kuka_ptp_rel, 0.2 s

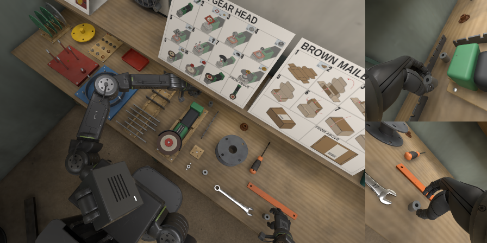R joints 120 120 -107 108 89 -68 -17, 332 -553 63, 0 0 -100, 100 9 0, 38, tips 12 15 104, 20 65 105, 5 64 105, -9 34 55, -18 33 50. L joints 101 27 -113 77 89 -32 20, 659 60 62, 10 -6 -99, -80 58 -12, 18, tips 12 -24 104, 20 -54 106, 5 -54 105, -8 -34 48, -18 -34 44. Torso joints 612. Base. Camera 190 -158 1013, 29 18 -94, 57 -82 2

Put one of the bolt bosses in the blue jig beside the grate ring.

R: PTP_REL {A1 0.01, A2 -0.04, A3 -0.06, A4 -0.11, A5 0.04, A6 0.03, A7 -0.08}
L: PTP_REL {A1 2.44, A2 8.62, A3 -0.44, A4 9.58, A5 -0.51, A6 -1.20, A7 -1.43}
L: GRIP(2.9)
